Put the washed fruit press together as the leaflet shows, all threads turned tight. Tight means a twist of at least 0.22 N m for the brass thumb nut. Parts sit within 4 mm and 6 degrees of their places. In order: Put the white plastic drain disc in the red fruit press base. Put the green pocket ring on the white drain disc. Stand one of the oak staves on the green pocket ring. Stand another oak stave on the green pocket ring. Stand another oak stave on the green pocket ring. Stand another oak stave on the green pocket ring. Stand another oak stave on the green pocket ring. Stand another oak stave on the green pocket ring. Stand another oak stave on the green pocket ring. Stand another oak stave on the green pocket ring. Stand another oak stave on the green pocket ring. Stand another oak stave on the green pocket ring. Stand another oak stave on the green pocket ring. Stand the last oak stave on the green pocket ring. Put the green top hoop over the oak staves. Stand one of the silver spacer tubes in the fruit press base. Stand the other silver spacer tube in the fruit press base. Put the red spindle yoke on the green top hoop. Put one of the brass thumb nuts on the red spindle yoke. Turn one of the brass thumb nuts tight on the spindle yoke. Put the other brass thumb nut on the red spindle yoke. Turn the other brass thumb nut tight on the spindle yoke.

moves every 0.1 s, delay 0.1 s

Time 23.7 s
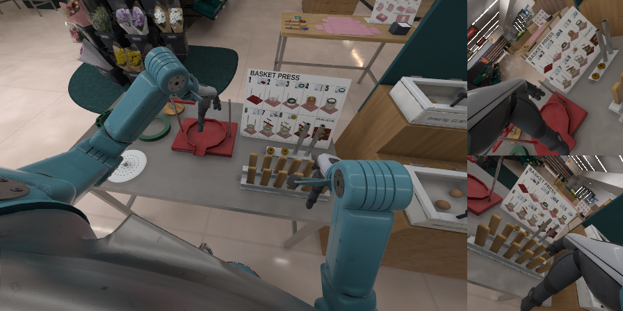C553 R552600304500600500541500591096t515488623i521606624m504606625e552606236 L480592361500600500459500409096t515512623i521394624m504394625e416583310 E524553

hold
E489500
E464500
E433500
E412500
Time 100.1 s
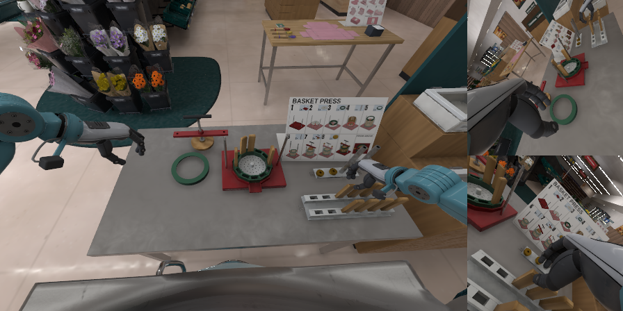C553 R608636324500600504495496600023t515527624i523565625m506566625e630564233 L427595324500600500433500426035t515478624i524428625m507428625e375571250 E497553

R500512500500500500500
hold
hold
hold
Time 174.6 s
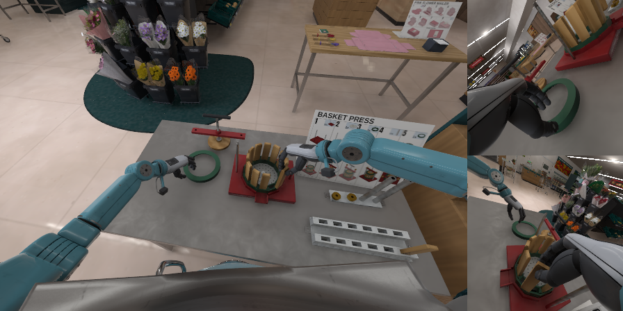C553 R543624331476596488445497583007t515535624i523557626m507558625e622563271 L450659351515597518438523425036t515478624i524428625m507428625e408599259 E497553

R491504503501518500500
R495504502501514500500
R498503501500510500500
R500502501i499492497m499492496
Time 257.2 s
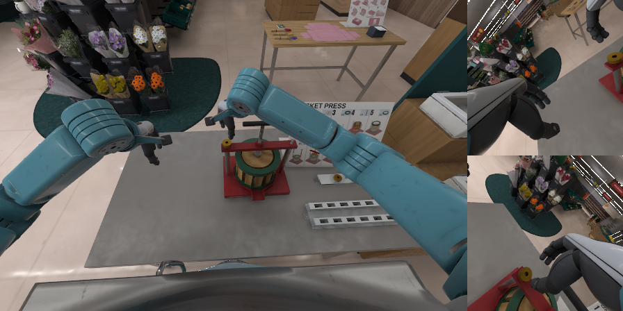C553 R498591351500600501469499595041t515519624i524575625m506575625e570569304 L445594326500600500527500404043t515482624i524425625m506424625e392577273 E497553

R537463504
R545472505e534485498 L501499500
R550481505e540489493 L506491503e503493510
R553489505 L513484507e507485521
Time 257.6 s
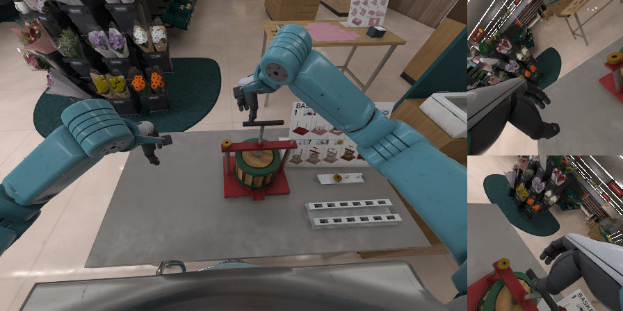C553 R516578353500600501469499595042t515518624i524575625m506575625e583563304 L446593326500600500527500404043t515482624i524425625m506424625e393577275 E497553

R554496505 L525484513e514479531
R555500506 L535489518e521475536
R555505505 L543496522e527473536
R554511503 L546503523e530474533
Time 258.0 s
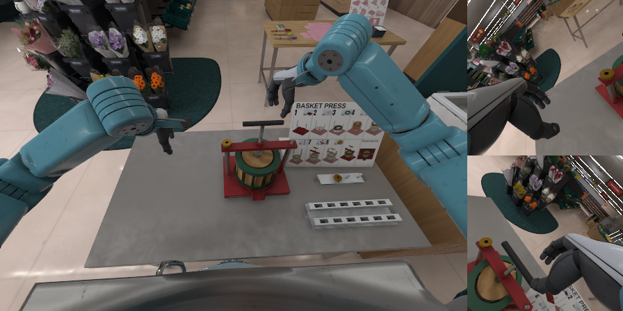C553 R539578355500600501469500595042t515518624i524575625m506575625e600563295 L459588333500600499527500404043t515482624i524425625m506424625e401566289 E497553

R551518502 L546507523e532476529
R547525500 L545510523e538485524
R543531499 L545512524
R540537498 L545515523
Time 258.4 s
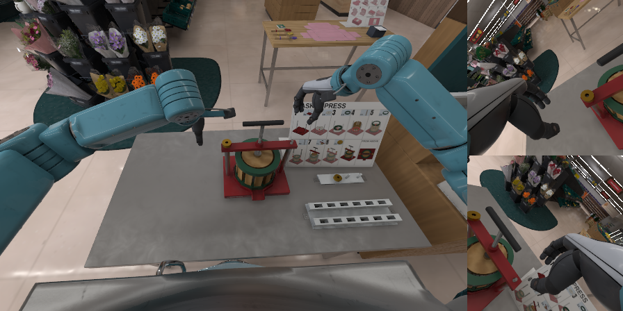C553 R559588355501600500469500595042t515518624i524575625m506575625e613564282 L478592343500600499528499404043t515482624i524425625m506424625e417560299 E497553

R538540497 L540520520
R538540496 L534523518
R537540495 L523523512
R537540495500501501500 L512520506
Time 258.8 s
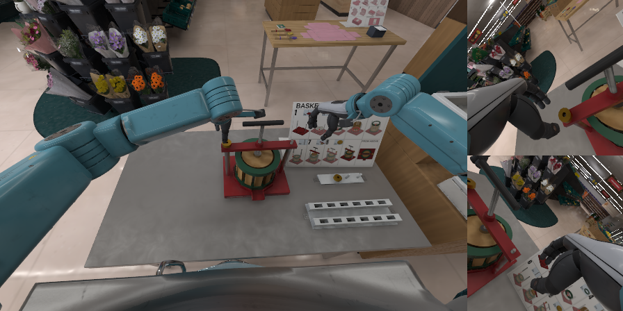C553 R575605354501600500468500595042t515518624i524575625m506575625e621566270 L493600350500600499527499404043t515482624i524425625m506424625e431563301 E497553

R537540495 L504512502
R537540495500500500500 L501505500501500500500
R537540494 L500501500
R537540494
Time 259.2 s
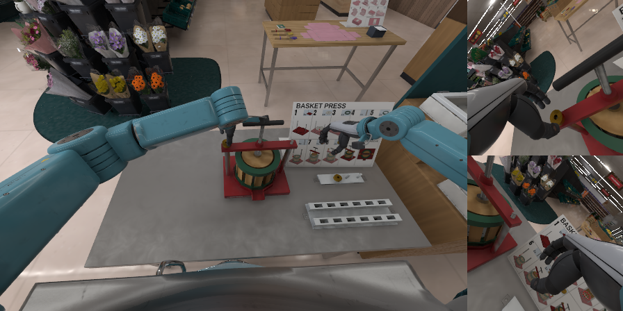C553 R591622352500600500469500595042t515518624i524575625m506575625e625566262 L494603351500600500527500404043t515482624i524425625m506424625e432564301 E497553

R536541495
R535542495
R534542495
R533543495
